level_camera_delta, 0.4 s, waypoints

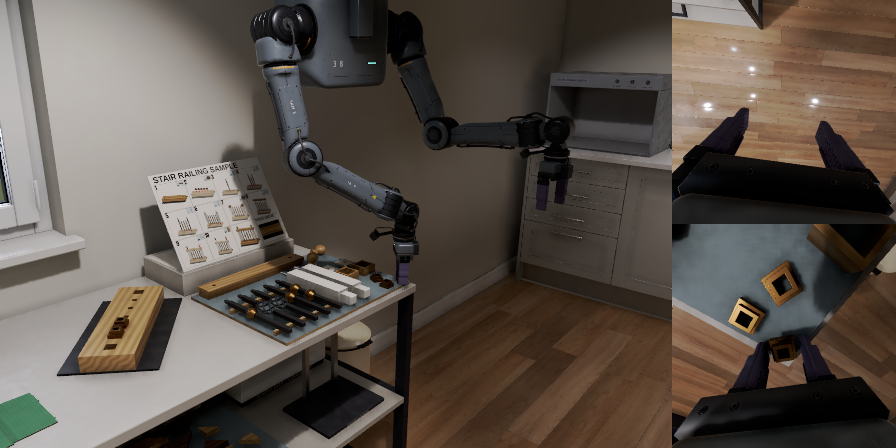R 205 674 1617, 0 100 0, -3 0 100, 44. L 614 422 1568, 0 100 0, 74 0 67, 94. Camera 698, 0 30 95, 100 0 0

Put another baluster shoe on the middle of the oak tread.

R500501500500500500476 L500500500
